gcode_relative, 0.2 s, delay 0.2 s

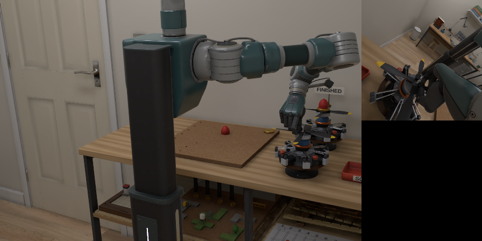R 406 -269 143, -4 -2 -100, -100 0 4, 2, tips 17 34 106, 18 57 109, 7 45 63, -10 43 56, -22 42 50. Base. Camera -1102 -712 695, 82 49 -30, 50 -86 -5

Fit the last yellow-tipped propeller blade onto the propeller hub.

G91 G1 X0.2 Y0.0 Z0.3 A0.0 B0.0 C0.0 S2.9
M100 (thumb) -0.9 -4.5 2.0
M100 (index) -1.0 5.5 2.5
